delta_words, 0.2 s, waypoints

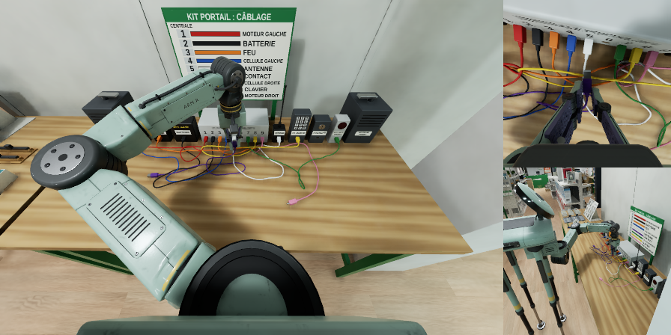R -64 425 472, -1 100 5, 99 0 16, 14. Base. Head 0 50. Camera 505, 0 77 64, 100 0 0

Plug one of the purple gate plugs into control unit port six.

R right 15 down 20 away 20 tipaway 1 cw 7 close 14 B499500500 E499499
